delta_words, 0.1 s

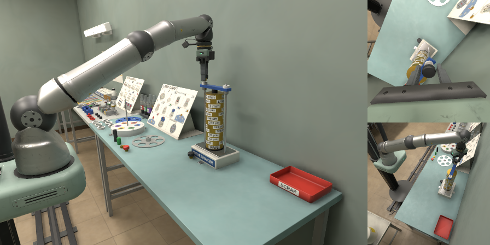R 89 127 1105, 0 100 0, 27 0 96, 41. Base. Camera 500, -1 29 96, 100 3 0

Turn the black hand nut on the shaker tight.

R tipaway 0 close 40
